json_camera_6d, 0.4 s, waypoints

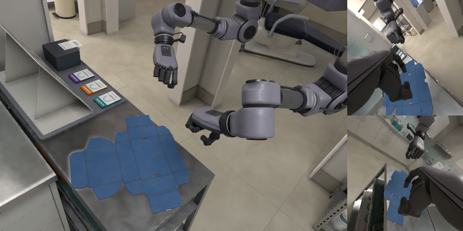R -30 -106 904, -22 84 49, 30 54 -79, 14, tips 16 26 108, 23 67 109, 5 43 74, -11 40 66, -27 38 59. L 71 55 755, -37 61 70, 51 76 -40, 14, tips 16 -26 109, 23 -66 109, 5 -43 74, -11 -40 66, -27 -38 59. Base. Camera 697, 15 -72 -68
{"right": {"position": [-0.030, -0.106, 0.904], "rotation": [0.927, 0.023, 0.374, 0.304, 0.535, -0.788], "gripper": 0.014, "thumb": [0.016, 0.026, 0.108], "index": [0.023, 0.067, 0.109], "middle": [0.005, 0.043, 0.074], "ring": [-0.011, 0.040, 0.066], "little": [-0.027, 0.038, 0.059]}, "left": {"position": [0.071, 0.055, 0.755], "rotation": [0.780, -0.206, 0.590, 0.506, 0.764, -0.401], "gripper": 0.014, "thumb": [0.016, -0.026, 0.109], "index": [0.023, -0.066, 0.109], "middle": [0.005, -0.043, 0.074], "ring": [-0.011, -0.040, 0.066], "little": [-0.027, -0.038, 0.059]}, "base": [0.000, 0.000, 0.000]}

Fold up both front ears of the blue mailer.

{"right": {"position": [-0.030, -0.106, 0.903], "rotation": [0.927, 0.024, 0.374, 0.304, 0.533, -0.789], "gripper": 0.014, "thumb": [0.016, 0.027, 0.108], "index": [0.023, 0.067, 0.109], "middle": [0.005, 0.043, 0.074], "ring": [-0.011, 0.040, 0.066], "little": [-0.027, 0.037, 0.060]}, "left": {"position": [0.070, 0.055, 0.755], "rotation": [0.781, -0.206, 0.590, 0.506, 0.762, -0.404], "gripper": 0.014, "thumb": [0.016, -0.026, 0.109], "index": [0.023, -0.066, 0.110], "middle": [0.005, -0.043, 0.075], "ring": [-0.011, -0.040, 0.067], "little": [-0.027, -0.038, 0.059]}, "base": [0.034, -0.053, 0.193]}
